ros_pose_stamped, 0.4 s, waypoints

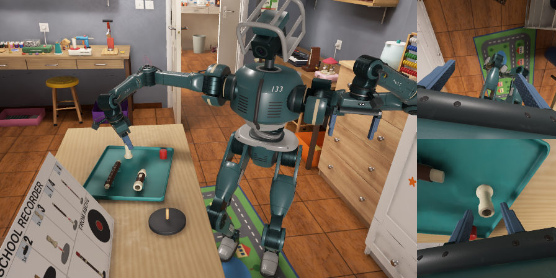R 327 -492 68, -26 18 -95, -59 -81 1, 50. L 301 338 292, 0 0 -100, 26 -97 0, 110. Base. Camera 1323 271 718, -83 -33 -45, -39 92 4
right_pose: {position: {x: 0.3269, y: -0.4924, z: 0.0676}, orientation: {x: -0.939, y: 0.305, z: 0.153, w: 0.046}}
right_gripper: {position: 0.0505}
left_pose: {position: {x: 0.3007, y: 0.3380, z: 0.2919}, orientation: {x: 0.991, y: 0.131, z: 0.001, w: 0.001}}
left_gripper: {position: 0.1100}
base: {forward: 0.0000, left: 0.0000, turn_left: 0.000}

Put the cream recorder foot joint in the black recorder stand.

right_pose: {position: {x: 0.3270, y: -0.4931, z: 0.0535}, orientation: {x: -0.940, y: 0.301, z: 0.152, w: 0.046}}
base: {forward: -0.0003, left: 0.0002, turn_left: 0.000}
